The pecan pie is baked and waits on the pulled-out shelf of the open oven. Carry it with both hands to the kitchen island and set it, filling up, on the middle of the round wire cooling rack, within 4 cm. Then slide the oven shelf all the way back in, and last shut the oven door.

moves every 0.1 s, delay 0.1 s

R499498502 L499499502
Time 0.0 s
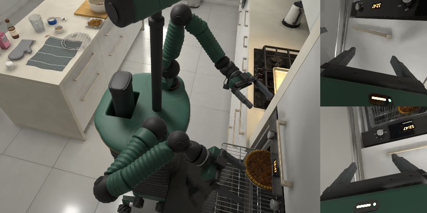C550 R571693328581550470533505594110e454701327 L610689418550507414586503551110e522629489

R503503504499497501500 L497506500503501500500
R508511507498493503496 L494517497507504500496
R515521511497489506500 L490530493513507501500
R521529514496484509496 L488543491518509501496
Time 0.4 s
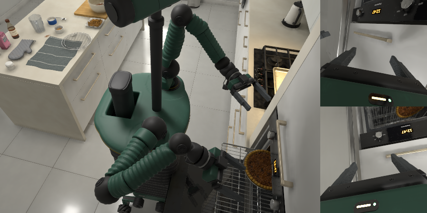C550 R574698331581553476523508597106e457703325 L608696416546516413589499546106e524629488

R524537517495480510500 L486552492521511500500
R524543519494478509496 L484557496524513499496
R523546520494477508500 L483559501526514498500
R520547520494477507496e522528493 L483558506526515496496
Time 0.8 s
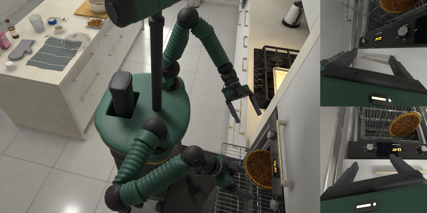C550 R585716338578563496491517598098e466710321 L602720413531545416595484526098e531631485

R518549520494477505500e519531496 L485556511525516495500
R516550520494477503495e516532500 L489554516525517493495
R514550520494477500500e512534504 L494551519524518491500
R513550519494478498494e508534506 L500548522522518489494
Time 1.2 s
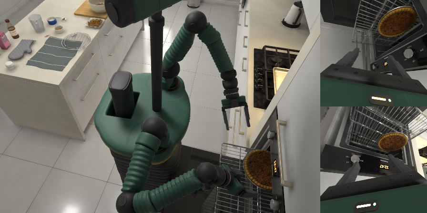C550 R593738346572567517457524587089e473724321 L597744419518570431595470494089e540634481

R512549517492479495500e505535509 L507545523520518486500
R512548516490480493494e504537512 L514541524518519483494
R513547515488481490500 L522539522515519481500
R514546514486482487494 L530537520512518479494
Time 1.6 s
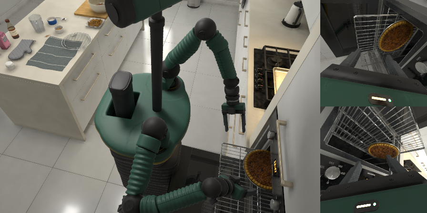C550 R599760352572563530437540566077e475739326 L604762427519582446579455459077e551640477

R515543513483484484500 L535535515508516477500e533525488
R516538512481485482494 L537532511504514475494
R517532511478487482500e499525518 L536529506501510475500
R516526510477489482495e501521516 L533526503498506475495
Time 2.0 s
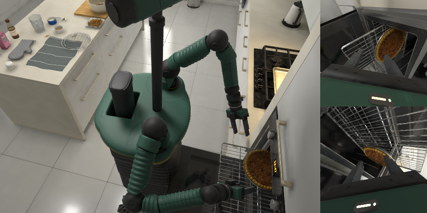C550 R606777357579552531439570537065e474752334 L619777432535577447550437441065e565652470

R515521510476491482500 L528522499495503476500
R514517510475493483495 L522518497494501477495
R513512510474493484500 L515513495492499478500
R512509509474494484497e503512510 L509509493491497479497
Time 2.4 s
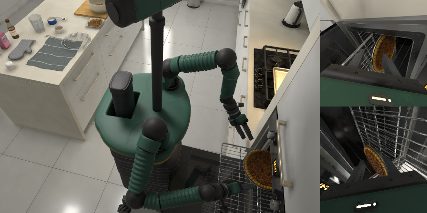C550 R613785361588541524457590500055e475757338 L628787430554559440525420445055e576671462

R510506509475495485500e502514513 L503505492490495481500
R507502508476496487500e501514513 L499500492490493483500
R504500505480497490500e500510511 L497496494491494486500e509531496
R502500504485498492500e500507508 L496496496493495490500e509523505
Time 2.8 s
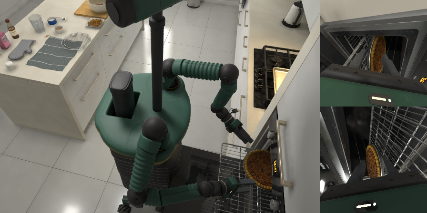C550 R617788364593531518476591466052e475763343 L629788426570536439508410457052e580687458

R501499504491499495500e501504504 L497496499495497494500e507514507
R500498503496499498497e501502502 L499497500497499497497e503507504
R500498502499500500497 L499498501499500499497
hold
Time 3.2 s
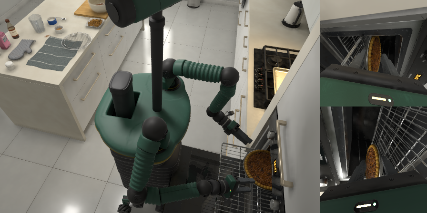C550 R617788364594528517481589458049e475764345 L628788425574529439504408461049e582690460

hold
hold
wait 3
R498497502 L499497502
hold
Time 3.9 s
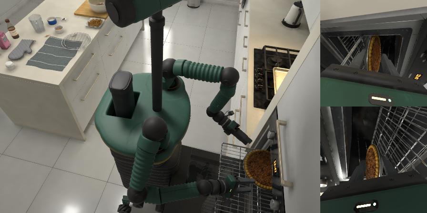C550 R617788364594528517480589459049e475764346 L628788425574529439504408461049e582690460

hold
hold
R506502502500500500496 L505502499500500500496e504502508
R514505502500499500489 L511506497500499500489e507505514
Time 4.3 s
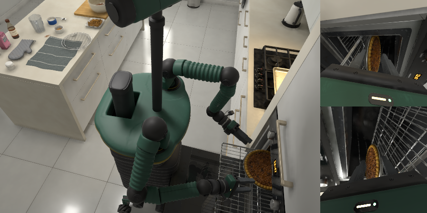C550 R618788364594528517480589459045e476765346 L629788425574529439504408461045e583690461

R521508502 L518509496
R523510502500500499497e525501495 L520510494500500500497
R521508502500500499500e523501497 L518508493
R517506502 L514505494
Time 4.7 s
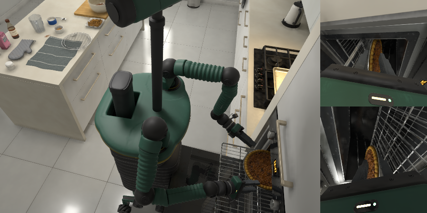C550 R628792365594528518481589459035e486765343 L637792422574529439504408461035e584694463

R514504503 L510504494500499500500
R512502503e516500498 L509503493
R511501504e515498497 L509502493
R510501504e513499499 L508502494
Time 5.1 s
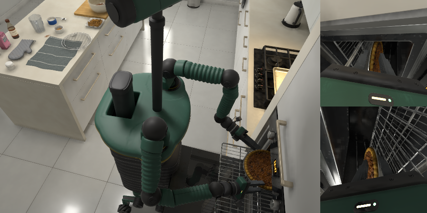C550 R634794366594528518482589459035e492765343 L642794419575529440504408461035e584697462

R506501503e508501500 L504501497
Re504501500
hold
R498497501
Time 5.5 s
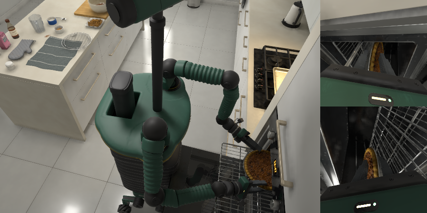C550 R635795366594528518481589459035e494765343 L643795418575529440505408461035e584697462

hold
hold
R499499501500500500497 L500498501500500500497
hold
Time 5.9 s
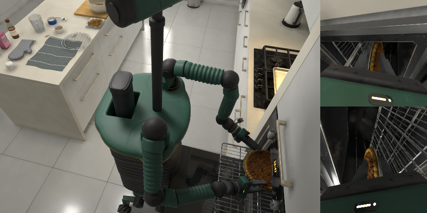C550 R635795366594528518481589459034e494765343 L643795418575529440505408461032e584697462

R499498501500500500497 L499498501500500500497
R499498501500500500497
R499498502500500500497 L499499502500500500497
R499498502500500500497
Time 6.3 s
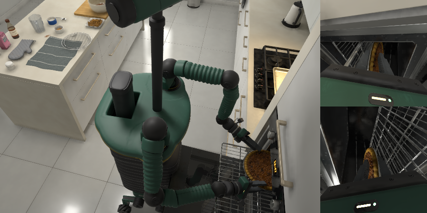C550 R635795366594528518481589459028e494765343 L643795418575529440505408461026e584697462

R499498501500500500497 L499498502499500500497
R499497501500500500497 L499498501
R499497502499500500497 L499498501500500500497
R499496502499500499497
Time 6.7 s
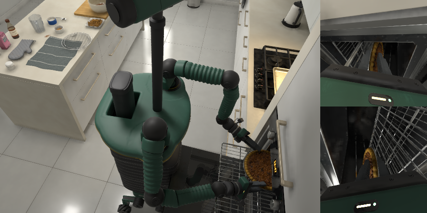C550 R635795366594529517481589459023e494765343 L643795418575529440505408461021e584697462

R499497502500500499500 L499497501500500500497
R499498502500500500497
R498497502500499500497 L499497501500500499497
R498497502499499500497
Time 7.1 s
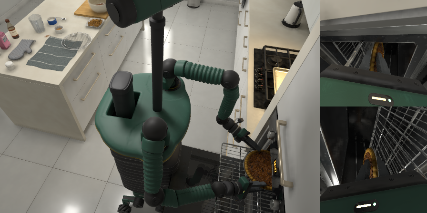C550 R635795366594528518481589459023e494765343 L643795418575530440506408461019e584697462

R498493502499500500497 L498493501500501499497
R497485503499500499497 L496486501500501500497
R491480504499500499497 L491480503
R483479506499500499497e486500501 L484479504
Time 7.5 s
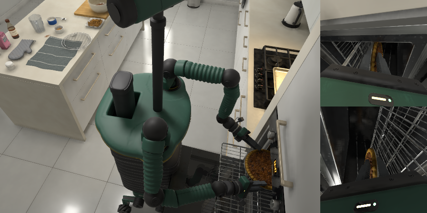C550 R634791366594528517481589459023e492765342 L642792418574531440506408461020e584693462

R475480508e479501503 L475480506
R468481509e472499503 L468481508e498487503
R463482510e468497504 L464483508499501498500e500490506
R461483511 L463484508499501497500e501494506
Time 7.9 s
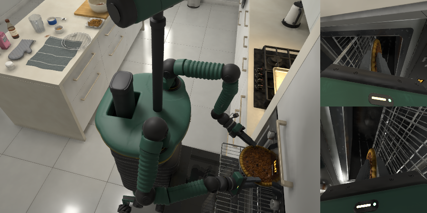C550 R622785368595528516481589459023e480765345 L630785421574530440506408461020e583686463

R461484512499500497500 L463483509499502496500e501497504
R461485512499500496500 L463484508499502496500e504500510
R466487511499500496500 L467487506499502496500e507505516
R475490509 L475490504e507507518
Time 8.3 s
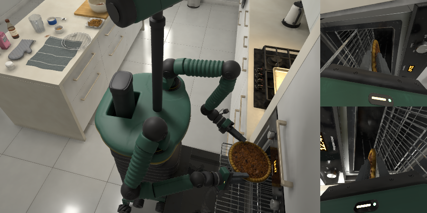C550 R607779372596525515483590459023e464763350 L616780424575527439502408461020e584686468

R485493507499499498500 L485493502499502497500e506506514
L494495500
R498497504 L498497499
hold
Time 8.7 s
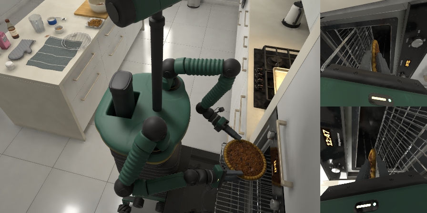C550 R603778373596524514484590459023e460762352 L612778425575525438500408462020e586687471

hold
R503504503499498500500 L501504498500500501500e502506505
R508512502500498501500 L504512498500500502500e505512511
R511517501500498502500 L507517497500500502500e506515511
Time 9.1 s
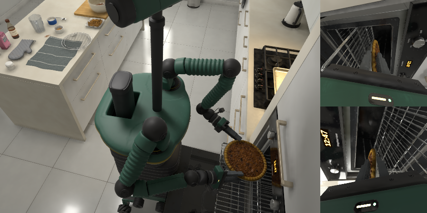C550 R605781372596525515483590459023e462762350 L613781425575527439502408462020e587689474

R512517501499498503500 L509517497500499502500
R509514502499498502500 L506514497500499502500
R504511502 L501511498
R499508503 L498508499
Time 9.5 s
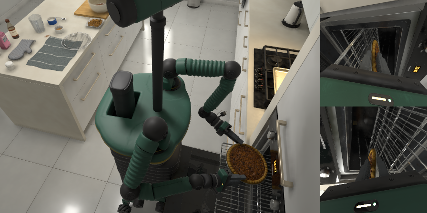C550 R609789371594528517480589459023e467763348 L617789424575530441506408461020e588694475

R498506504 L497506500
R498506504 L497506500
R499507504 L498507500500501500497
R500507504500499500497 L499507499500501500497
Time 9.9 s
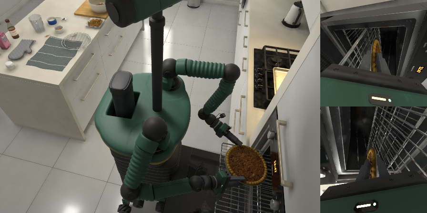C550 R609793371594528517481589459023e467763348 L617793424575530440506408461019e589698474

R500507504500499500512 L499507499500501499516e502511505
L498504499
hold
R498499501
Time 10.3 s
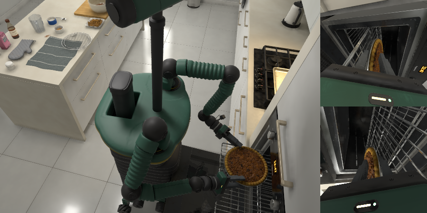C550 R609795372594528518481589459035e468764348 L617795423575529440504408461035e589701476

hold
hold
hold
hold
L503499503500503499500
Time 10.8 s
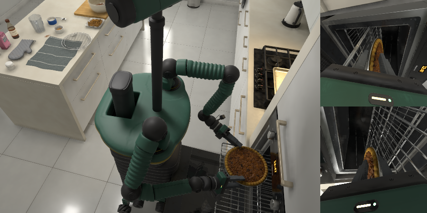C550 R609795372594528518481589459035e468764348 L617795423574529440504408461035e589701476

L508499504501506499500
R499499501 L511499504502508498500
L512499503502509498500
L513499501502509498500
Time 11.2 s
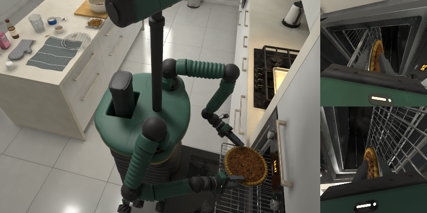C550 R609795372594528518481589459035e468764348 L621795424568529433498409459035e589699477

L513498499502509498500
L512498497502509497500
L511498496502509497500
L509499496501507498500
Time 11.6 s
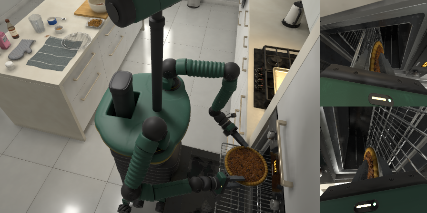C550 R609795372594528518481589459035e468764348 L627795423560528425489410457035e589698477

L506499497501506499500
L502499499
hold
R499499501 L499498501
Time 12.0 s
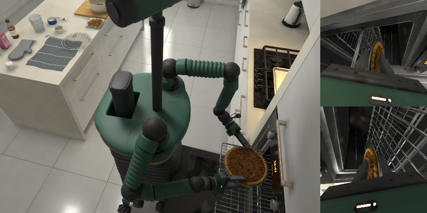C550 R609795372594528518481589459035e468764348 L629795422556529422486411457035e589698477

hold
R499498501499500500496 L499498501500500499496
hold
R499498501500500500496 L499499501500500500496
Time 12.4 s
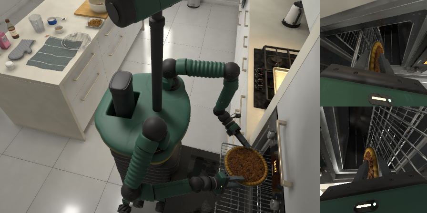C550 R609795372594528517481589458031e468764348 L629795421556528422485411457031e589698477

L499499501500500500496
R499499501500500499496
L499498501500500500496
R499497502500500500496
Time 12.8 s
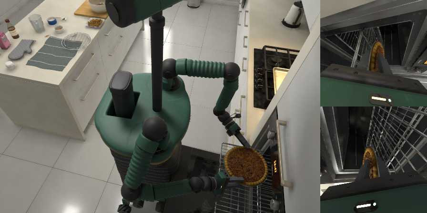C550 R609795371594528517481589459024e468764348 L629795421556529422485411457023e589698477

L499498502499500500496
hold
L498498501500500500496
R499497502499500499496
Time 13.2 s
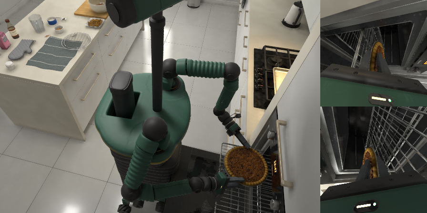C550 R609796371594528518481589459023e468764348 L629795422556528422486411457021e589698477

hold
R499496502 L498496501
R499490502 L498490501
R499483502 L498483500
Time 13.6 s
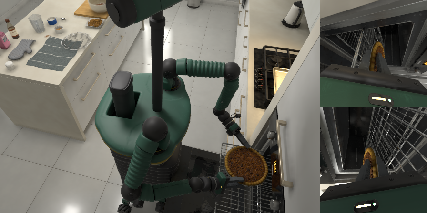C550 R609794371594528518481589459023e468763348 L629794422556529423486411457021e589696478

R497478502499499500500 L497478501
R495476504 L495476502500500498500
R493473505499499499500 L491473503
R491471505499499498500e493493497 L489471504499499498500
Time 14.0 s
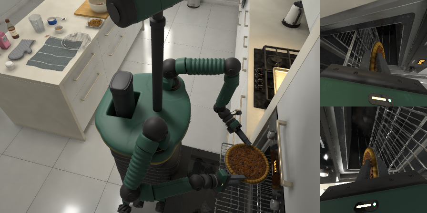C550 R608786372594529518481589459023e466761346 L627786422557529423486411457021e587688478

R491475505499498498500e494494497 L489474504
R493481505e497495497 L492480503
R496488504 L496488502
L498494501500500499500
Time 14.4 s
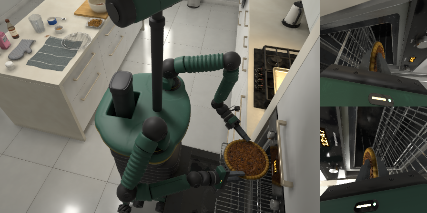C550 R605778373594527519482589458022e464759345 L624779423558527423486411457021e586682479

hold
hold
L499497500 B500500501
B498504509
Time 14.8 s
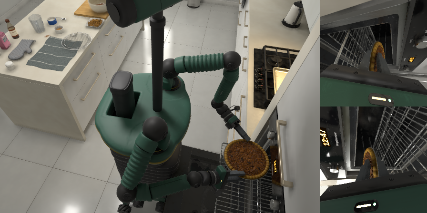C550 R605778373594527519483589458022e464759345 L624779423558527423486411457021e586682479

B494510524
B489516540
B485522553
B482526562
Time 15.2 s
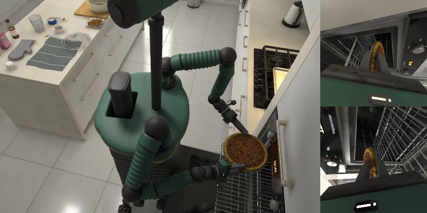C550 R610779392591527530487589457022e472759350 L623779444566528430491411455021e578682497

B481527566
B482525564
B484522557
B487517547
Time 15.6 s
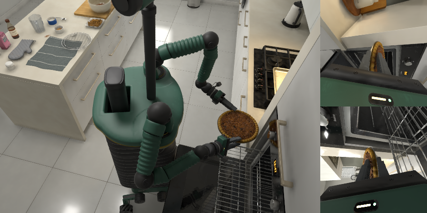C550 R611778431584528546496589455022e484759361 L614779486578527444499410456021e561682525

B491512532
B496506516
B500503510
B503506519
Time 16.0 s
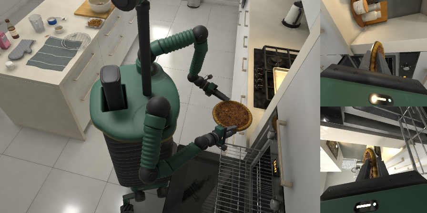C550 R610778443581527552499589455022e489758364 L609778497582527450502411455021e554682533

B506513535
B508518550
B508522560
B508524566
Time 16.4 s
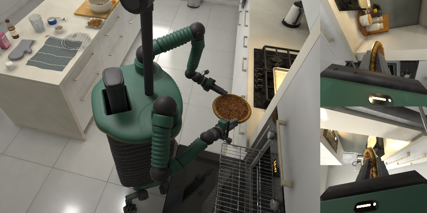C550 R615779467573527563505590456022e505759375 L606779520588528462509411455021e545682551

B509525568
R495496502 B509523565
B508519557
B506514546
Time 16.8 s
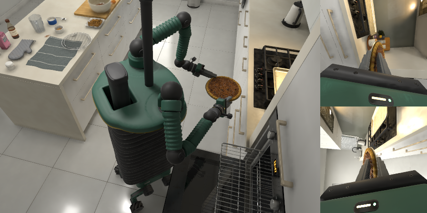C550 R612778508559528576514589457022e523759393 L593779559594527479517410459021e528682574

R499497494 B504509531
B502505515
B502503509
B505504517
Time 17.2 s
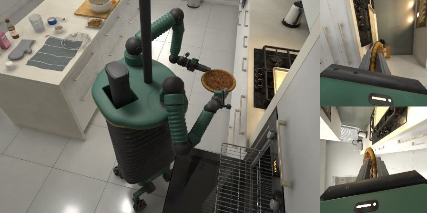C550 R610778518554527580517589458022e529758399 L588779568595527486519411460021e522682580

B510507531
B515511545
B519515556
B522517564
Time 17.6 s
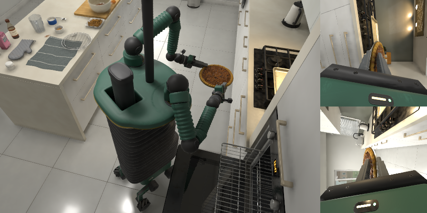C550 R609778540543527586522590461022e542759414 L581778587596528498525411462021e513682592

B523518570
B523518572
B523518571
B522516566
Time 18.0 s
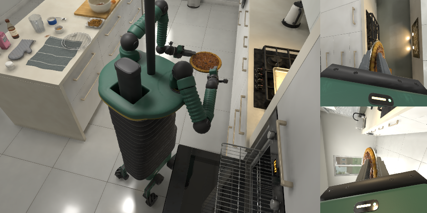C550 R597778582524528593530589466022e560759442 L559779621594527519532411469021e493682610

B519514558
B515511548
B511508536
B507505522
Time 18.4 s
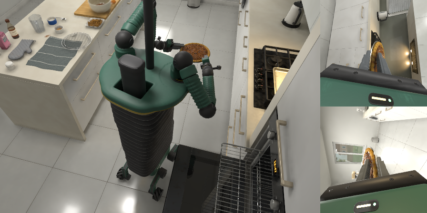C550 R584778608510528596535589471022e569759463 L541779641591527532536411474021e477682619

B504503509
B504502508
B508504518
B514507531
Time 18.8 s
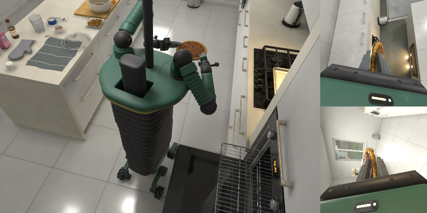C550 R580778613506527596536589473022e571759470 L536778644589527536537411475021e473682622

B519510542
B523513552
B527515560
B530517567
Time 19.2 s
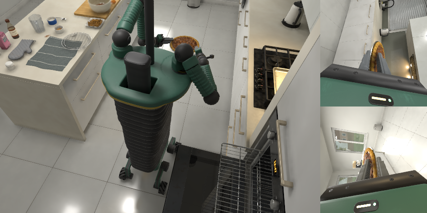C550 R565779639491527596539589478022e577759496 L516779663582528549541411481021e456682631

B532518573
B534518576
B534518577
B533518576
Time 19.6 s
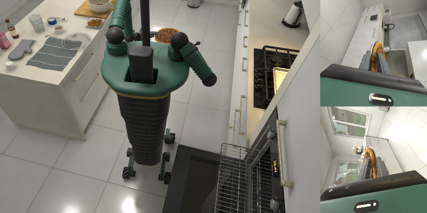C550 R533778672469527591543589488022e578759535 L480779684569527567544411491021e430682639

B532518573
B530517568
B527515561
B523513553
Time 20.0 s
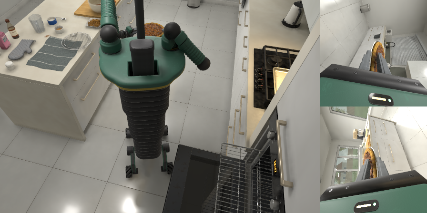C550 R498778695451528583545589497022e571759569 L444779696554527580545411500021e405682641

B519510544
B515507533
B510504521
B504502510
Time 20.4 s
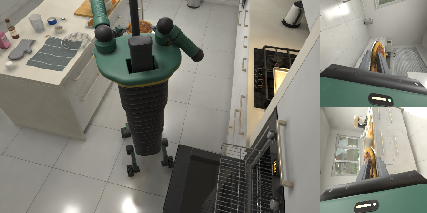C550 R479778703443528577545589502022e565759586 L425779699545527585544411505021e392682640

B503500507
B509499513
B516499524
B523499535
